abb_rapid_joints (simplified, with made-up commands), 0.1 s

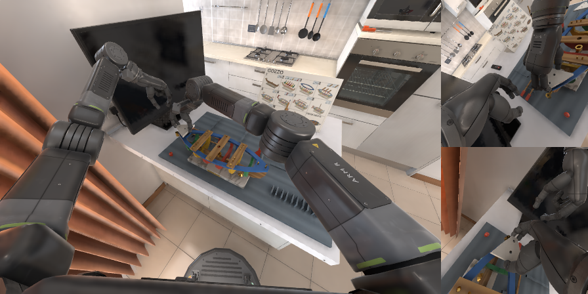R joints 86 -13 -81 39 88 -56 -13, 570 195 1068, 0 0 -100, 47 88 0, 58, tips 15 12 124, 25 84 125, 5 84 125, -10 43 56, -22 42 50. L joints 78 28 -33 44 71 -90 -48, 638 290 1134, 0 0 -100, -59 81 0, 25, tips 15 -27 124, 24 -66 125, 6 -67 125, -10 -41 66, -21 -39 60. Torso joints 390. Base. Head 3 47. Camera 74 7 1482, 68 3 -73, 5 -100 0
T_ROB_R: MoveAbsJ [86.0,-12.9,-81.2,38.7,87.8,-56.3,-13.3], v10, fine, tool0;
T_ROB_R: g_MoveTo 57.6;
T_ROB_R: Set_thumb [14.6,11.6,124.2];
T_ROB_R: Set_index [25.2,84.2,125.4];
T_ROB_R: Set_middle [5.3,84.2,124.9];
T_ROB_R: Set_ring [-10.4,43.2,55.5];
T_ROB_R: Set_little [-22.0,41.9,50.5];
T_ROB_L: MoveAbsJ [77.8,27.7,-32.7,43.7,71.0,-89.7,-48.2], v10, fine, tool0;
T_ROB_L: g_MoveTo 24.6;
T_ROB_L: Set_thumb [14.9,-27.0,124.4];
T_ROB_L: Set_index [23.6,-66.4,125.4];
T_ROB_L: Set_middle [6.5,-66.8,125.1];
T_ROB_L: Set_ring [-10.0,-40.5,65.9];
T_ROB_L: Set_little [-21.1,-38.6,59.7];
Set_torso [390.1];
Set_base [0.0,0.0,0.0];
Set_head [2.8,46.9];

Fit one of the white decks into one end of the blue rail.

T_ROB_R: MoveAbsJ [85.5,-12.6,-81.9,39.5,86.8,-55.6,-11.0], v40, fine, tool0;
T_ROB_R: g_MoveTo 42.7;
T_ROB_R: Set_thumb [15.8,20.4,124.3];
T_ROB_R: Set_index [24.7,80.2,125.3];
T_ROB_R: Set_middle [5.5,80.7,124.4];
T_ROB_R: Set_ring [-10.1,42.6,55.7];
T_ROB_R: Set_little [-21.3,41.0,51.1];
T_ROB_L: g_MoveTo 24.5;
T_ROB_L: Set_thumb [15.2,-27.4,124.4];
T_ROB_L: Set_index [23.6,-66.1,125.4];
T_ROB_L: Set_ring [-10.0,-40.6,65.9];
T_ROB_L: Set_little [-20.8,-38.6,59.8];
Set_base [-0.1,0.0,0.0];
Set_head [2.8,46.8];
